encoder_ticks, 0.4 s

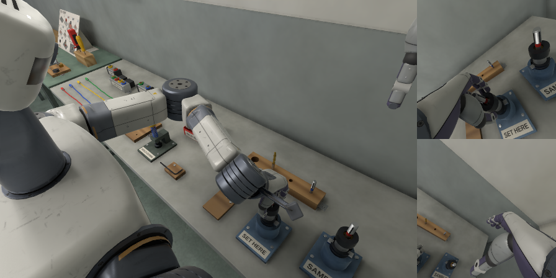R joints 131 58 -85 102 -86 98 -136, 489 -284 485, 0 0 -100, 100 0 0, 96, tips 15 -12 123, 21 106 124, 4 106 125, -13 107 122, -28 104 102. L joints 83 -6 -92 107 48 -104 110, 400 -150 130, 0 -2 -100, -100 -2 0, 48, tips 15 -16 124, 24 -78 125, 6 -78 125, -10 -41 66, -22 -39 60. Torso joints 718. Camera 78 -309 674, 49 57 -66, 70 -71 -8
3534,2710,1086,3203,1065,3163,498,96,15,-12,123,21,106,124,4,106,125,-13,107,122,-28,104,102,2987,1976,998,3263,2590,860,3301,48,15,-16,124,24,-78,125,6,-78,125,-10,-41,66,-22,-39,60,718

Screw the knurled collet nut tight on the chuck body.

3533,2709,1085,3206,1064,3161,501,96,15,-12,123,21,106,124,4,106,125,-13,107,122,-28,104,102,3050,1855,955,3084,2806,739,3677,37,15,-18,124,24,-69,125,6,-71,125,-10,-41,65,-21,-39,60,720
